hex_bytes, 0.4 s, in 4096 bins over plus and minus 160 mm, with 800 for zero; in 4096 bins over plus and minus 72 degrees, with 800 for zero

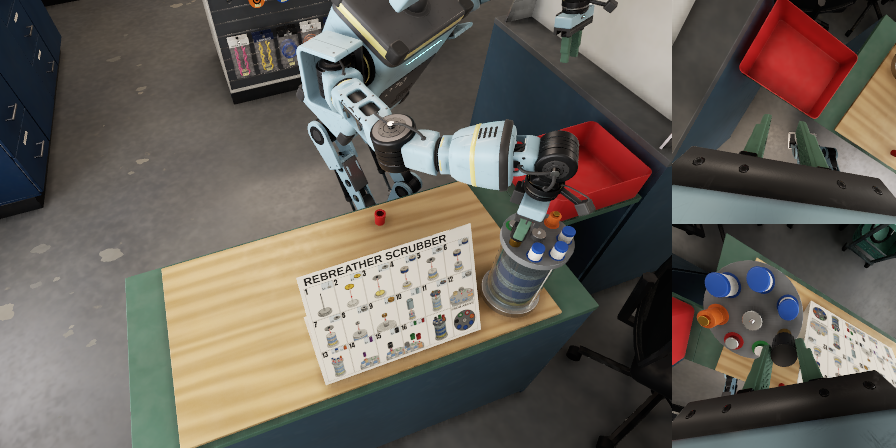R 366 763 586, -1 100 1, -49 0 -87, 32. L 635 710 1163, 16 97 -20, -77 0 -63, 36. Base. Camera 1084, -4 78 62, 100 5 0

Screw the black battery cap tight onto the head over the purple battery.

8027FF830800800800CC5800800800800800800AD0800800800
